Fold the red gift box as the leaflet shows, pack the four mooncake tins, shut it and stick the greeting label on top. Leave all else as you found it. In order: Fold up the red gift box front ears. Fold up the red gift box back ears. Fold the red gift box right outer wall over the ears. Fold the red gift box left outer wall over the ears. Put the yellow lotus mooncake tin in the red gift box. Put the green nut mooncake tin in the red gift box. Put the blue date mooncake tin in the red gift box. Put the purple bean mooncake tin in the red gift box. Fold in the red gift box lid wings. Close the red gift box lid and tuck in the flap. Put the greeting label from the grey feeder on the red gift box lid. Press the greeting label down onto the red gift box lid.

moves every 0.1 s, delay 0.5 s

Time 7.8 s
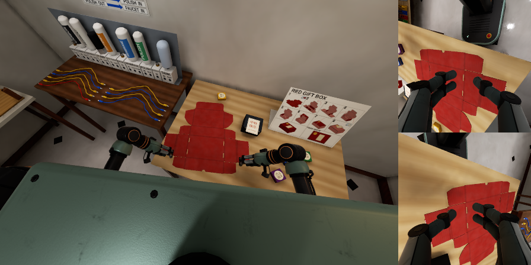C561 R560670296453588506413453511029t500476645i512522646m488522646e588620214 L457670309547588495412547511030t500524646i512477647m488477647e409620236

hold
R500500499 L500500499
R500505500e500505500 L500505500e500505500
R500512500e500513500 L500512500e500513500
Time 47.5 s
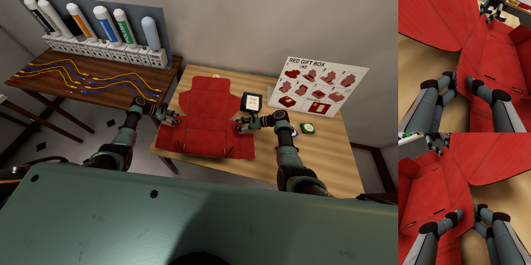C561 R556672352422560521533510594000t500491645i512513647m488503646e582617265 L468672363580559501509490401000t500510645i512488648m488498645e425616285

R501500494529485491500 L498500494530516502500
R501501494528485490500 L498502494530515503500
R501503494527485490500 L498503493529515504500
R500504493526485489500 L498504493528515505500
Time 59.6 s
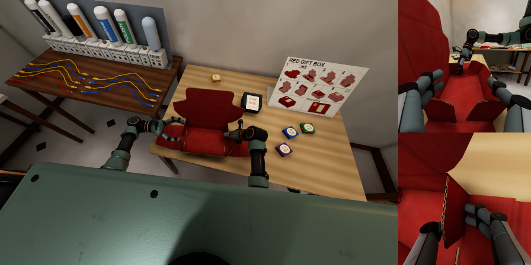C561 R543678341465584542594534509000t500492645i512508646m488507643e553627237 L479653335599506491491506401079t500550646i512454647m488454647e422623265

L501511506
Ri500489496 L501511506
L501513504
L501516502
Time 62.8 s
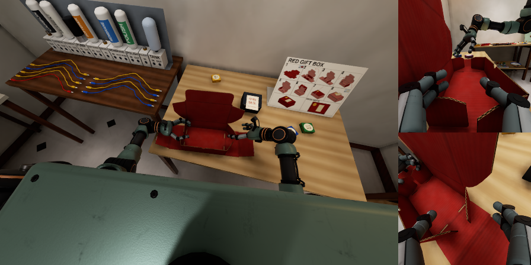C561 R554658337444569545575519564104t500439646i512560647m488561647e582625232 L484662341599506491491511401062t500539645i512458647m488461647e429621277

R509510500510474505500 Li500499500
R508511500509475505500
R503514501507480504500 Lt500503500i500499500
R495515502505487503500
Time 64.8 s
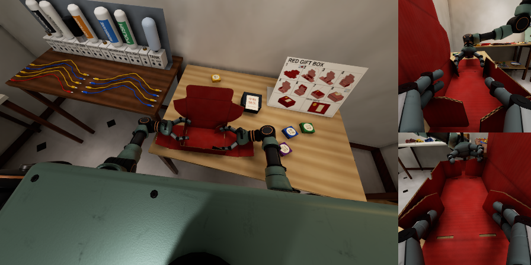C561 R530672332413547512514500599103t500440646i512560647m488561647e569626250 L484662342599506491491511401076t500546646i512453647m488453646e429621277

R533498498
R531498498i500502500
R520499499i500501500
hold
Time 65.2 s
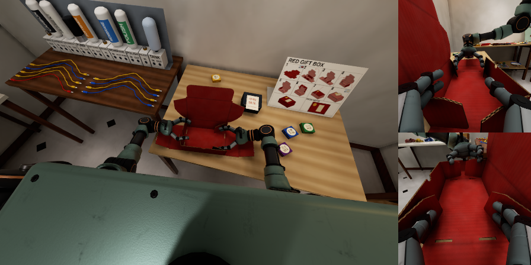C561 R535671332413547513514500599104t500439646i512559647m488560647e571625250 L485662342599506491491511401076t500546646i512453647m488453646e429621277

hold
hold
R499500501
hold
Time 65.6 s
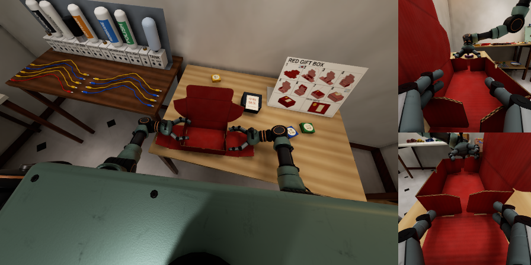C561 R548670331413547512514500599105t500438646i512561647m488560647e582623249 L484662342599506491491511401076t500546646i512453647m488453646e429621277

R502499501497501500500t500503500i500497500m500498500 Lt500491499i500510500m500510500
R515493499485509501500t500508501i500495501m500495501 L498515495t500480498i500518499m500518499
R529486498472517502500t500502500i500498500m500498500 L498515494t500469493i500526496m500526496
R537483496465521503500t500508501i500494501m500493501 L498514494t500473492i500523495m500522496
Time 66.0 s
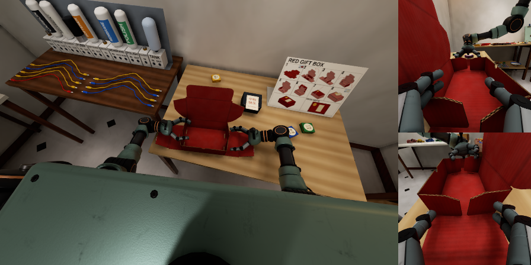C561 R549670331413547512514500599105t500438646i512561647m488560647e582623249 L484662342599506491491511401076t500546646i512453647m488453646e429621277

R537483497465521503500t500498499i500501499m500501499 L499513496t500491497i500509498m500507499
R536482497465521503500t500506500i500495500m500495500 L498514495t500508503i500495502m500500501
R536482496465521503500t500496499i500503499m500503499 L498514493t500516505i500488503m500495501
R536482496464522503500 Lt500515504i500488502m500494501
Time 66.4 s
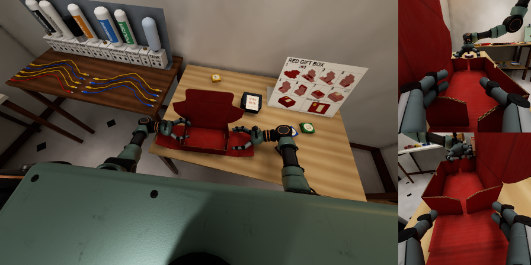C561 R555667330414549514526521594097t500443646i512557647m488557647e588622247 L484662341599506491491511401038t500526643i512470645m488471645e429621276

R533485497464522503500 Lt500513502i500491501m500494501
R515496499465520503500 Lt500510502i500493501m500495501
R499510501467519503500 Lt500509501i500495501m500495501
R491522502477514502500 Lm500495501
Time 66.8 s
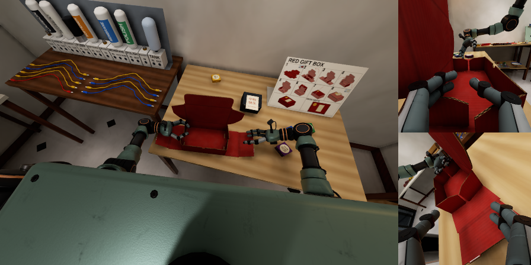C561 R571659328416552514549563559092t500445646i512555647m488554647e599616244 L484662340599506492491512401032t500522642i512474645m488471645e428622276

R492526502489506500500 Lt500506500i500497500
R496519502496502500500 Lt500505500m500495500
Lt500505500
Li500499500
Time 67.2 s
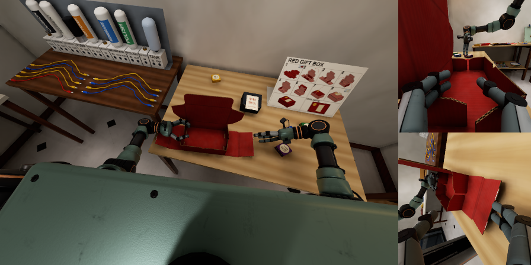C561 R579658327417555512556583504099t500441645i512558647m488558646e604613245 L484662340599506491491510401050t500532645i512465646m488467646e428622276

R499500501 Li500499500
Lt500504500
hold
R499501503 Lm500495500
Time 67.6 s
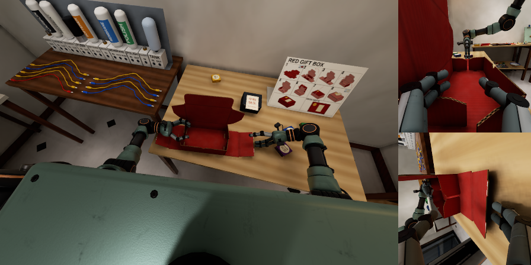C561 R577665327418555511555583492099t500441645i512558647m488558646e600615247 L484662340599506491490510401055t500536645i512462647m488466646e428622276

R499501504
hold
hold
hold
R489504502500500501500
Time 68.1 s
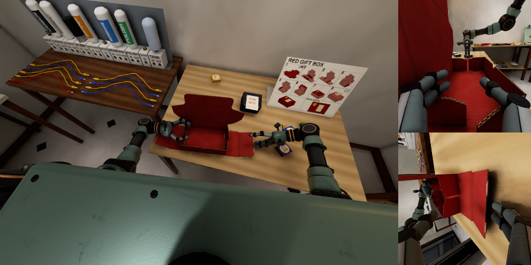C561 R577665327418556511555583493099t500441645i512558647m488558646e600615248 L484662340599507491490510401056t500537645i512461646m488465646e428622276

R480508503500500503500
R479507503500500503500
R483502503500500502500
R485496503500500502500
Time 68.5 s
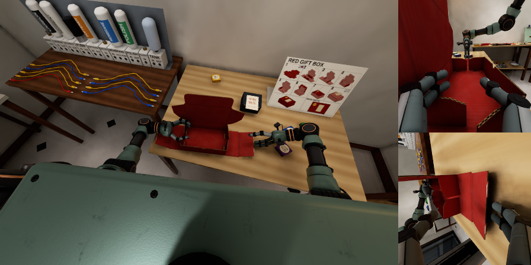C561 R577665327418556512555583493099t500441645i512558647m488558646e600615248 L484662340599507491490510401057t500537645i512461646m488465646e428622276

R487491503500500503500
R488482503
R489475503500500502500
R489473503500500502500i500499500
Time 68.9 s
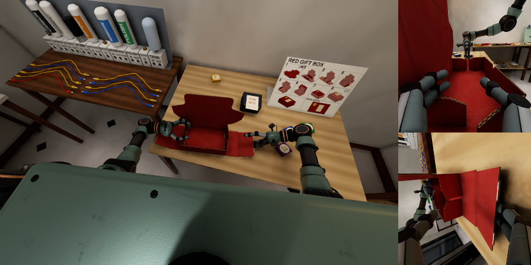C561 R569667328416552512552585493100t500441645i512558647m488558646e596618248 L484662340599507491490510401057t500537645i512461646m488465646e428622276

R488473503500500502500
R485474504500500503500
R482476504500500503500m500498501
R479478505501500504500i500498501
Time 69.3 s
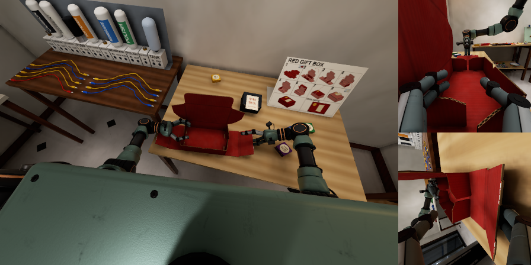C561 R564660329414550512549587493101t500441645i512559646m488559646e595618246 L484662340599507491490510401058t500537645i512461646m488464646e428622276

R478480505501500505500i500497501m500497501
R478482505500500505500
R479486504500500504500
R486492503i500497500m500497500
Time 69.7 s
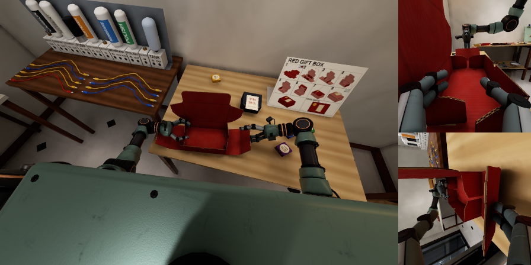C561 R558649329413547512547588493101t500441645i512560646m488560646e595619245 L484662340599507491491511401059t500538645i512461646m488461646e428622276

R496500502
R513513500500499499500
R528525499499500497500
R533531498499500497500
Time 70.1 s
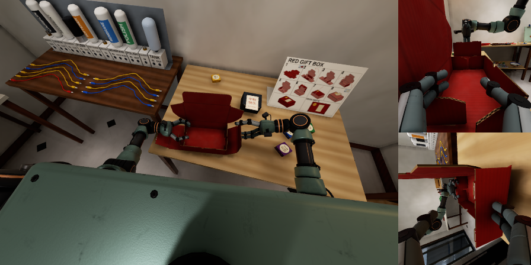C561 R550641331410542513541591494100t500441645i512558647m488559647e591620246 L484662340599507491490510401058t500538645i512461646m488464646e428622276

R532533498499500497500i500501500
R527534498500500497500m500501500
R521533499500500497500
R512523500i500501500m500502500
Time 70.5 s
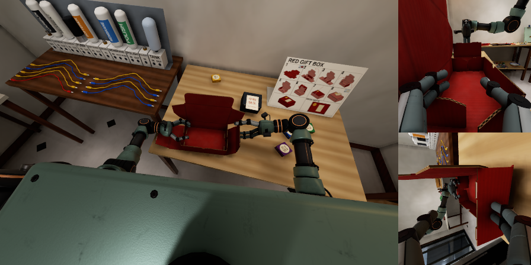C561 R554645330411543512543590494098t500441645i512556647m488556647e593620246 L484662340599507491490510401058t500538645i512461646m488464646e428622276

hold
Ri500501500m500501500
hold
R497502502
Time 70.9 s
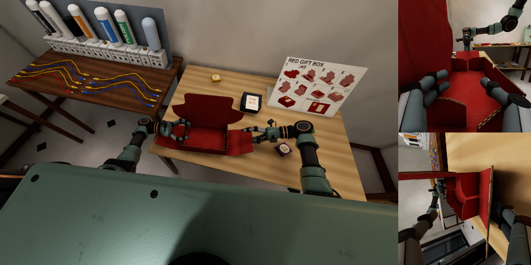C561 R566659328412546512546589494099t500441645i512557647m488557647e596618247 L484662340599507491490510401058t500538645i512461646m488464646e428622276

R488507503
R478513504
R475513505
R476511505
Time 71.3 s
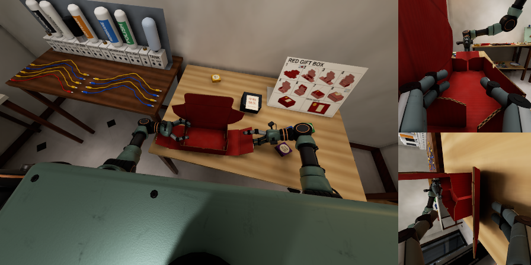C561 R567661328412547512546588494099t500441645i512557647m488558647e596618248 L484662340599507491490510401058t500538645i512461646m488464646e428622276

R480506504
R484502504
R488495503501500501500
R492490501503500502500
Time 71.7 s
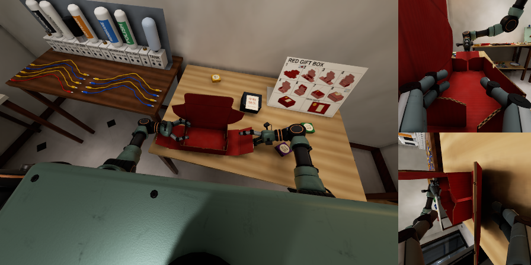C561 R560665329412547512546588494099t500441645i512558647m488558647e591620248 L484662340599507491490510401058t500538645i512461646m488465646e428622276

R492484499505500505500
R490480499508500508500
R487480499510499512500
R484483498512498515500
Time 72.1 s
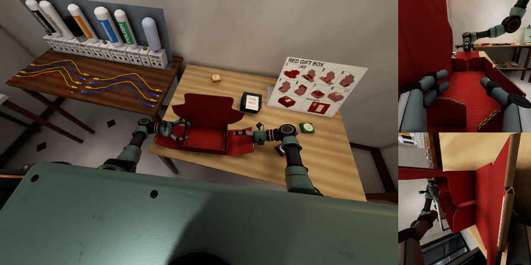C561 R553666330412546512546589495099t500441645i512558647m488558647e586622248 L484662340599507491490510401058t500538645i512461646m488465646e428622276

R480491499512498514500
R478497500510498511500i500497500m500499500
R484500501506498507500
R491501502502499503500i500496501
